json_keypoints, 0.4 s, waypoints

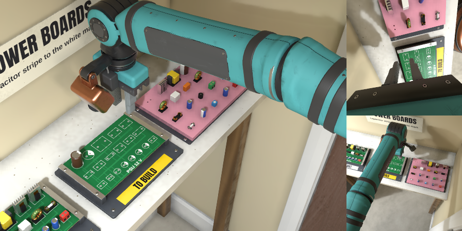R 801 63 71, 0 -2 -100, -99 -14 0, 28. Camera 174 539 873, 48 -48 -73, -68 -73 3
{"arm": {"points": [800.9, 65.6, 190.5, 824.9, 66.1, 70.5, 776.9, 59.3, 70.6]}}

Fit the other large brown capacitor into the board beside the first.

{"arm": {"points": [830.2, -99.5, 174.9, 856.2, -104.2, 55.0, 805.3, -111.3, 55.3]}}
